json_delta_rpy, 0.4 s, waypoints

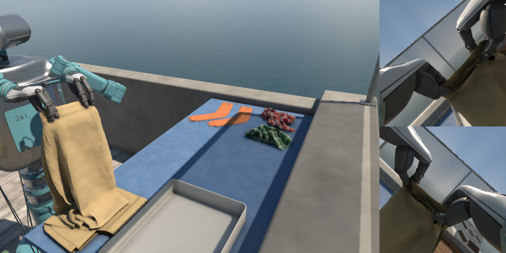R 493 -127 410, 61 10 -79, 78 12 62, 0, tips 21 34 125, 21 52 126, 4 47 126. L 515 -8 411, 59 -18 -78, -75 24 -62, 0, tips 14 -36 125, 22 -51 126, 3 -49 125. Base. Camera 1242 -589 752, -44 78 -46, 88 48 -3

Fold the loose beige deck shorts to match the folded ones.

{"right": {"position": {"x": 5.9, "y": 0.8, "z": 10.0}, "rotation": {"roll": -0.2, "pitch": -0.5, "yaw": -0.5}, "thumb": {"thumb_x": -0.4, "thumb_y": 36.8, "thumb_z": -17.9}, "index": {"index_x": -2.9, "index_y": -27.6, "index_z": -14.8}, "middle": {"middle_x": 1.2, "middle_y": -12.0, "middle_z": -7.6}}, "left": {"position": {"x": 5.4, "y": 1.1, "z": 9.0}, "rotation": {"roll": -0.2, "pitch": -0.2, "yaw": 0.0}, "thumb": {"thumb_x": 5.4, "thumb_y": -38.9, "thumb_z": -19.7}, "index": {"index_x": -3.9, "index_y": 25.9, "index_z": -14.3}, "middle": {"middle_x": 2.6, "middle_y": 10.7, "middle_z": -6.3}}, "base": {"forward": 0.0, "left": 0.1, "turn_left": 0.0}}
